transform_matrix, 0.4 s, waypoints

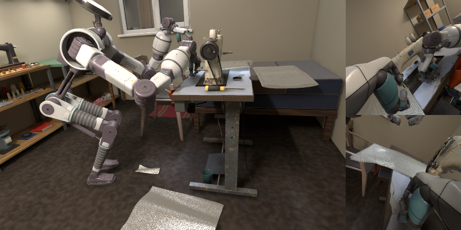R 798 -47 764, -1 10 -99, 64 77 7, 8, tips 25 37 133, 27 75 135, 8 55 81. L 781 137 948, 24 -25 -94, -65 68 -34, 14, tips 24 -34 133, 26 -82 135, 8 -55 93. Base. Camera 522 -1602 1132, 6 92 -39, 99 -10 -8
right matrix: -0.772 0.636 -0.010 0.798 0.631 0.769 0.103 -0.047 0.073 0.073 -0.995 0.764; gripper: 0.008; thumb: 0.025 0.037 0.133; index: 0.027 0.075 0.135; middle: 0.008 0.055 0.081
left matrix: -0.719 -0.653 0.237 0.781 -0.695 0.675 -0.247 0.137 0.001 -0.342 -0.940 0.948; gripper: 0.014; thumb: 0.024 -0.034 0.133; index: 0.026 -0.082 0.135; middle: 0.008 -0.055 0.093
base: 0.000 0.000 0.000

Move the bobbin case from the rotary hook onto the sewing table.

right matrix: -0.772 0.635 -0.012 0.798 0.631 0.769 0.101 -0.047 0.074 0.070 -0.995 0.764; gripper: 0.000; thumb: 0.025 0.042 0.131; index: 0.027 0.071 0.134; middle: 0.009 0.055 0.081
left matrix: -0.714 -0.658 0.240 0.781 -0.700 0.669 -0.249 0.137 0.003 -0.346 -0.938 0.948; thumb: 0.024 -0.034 0.134; index: 0.025 -0.082 0.135
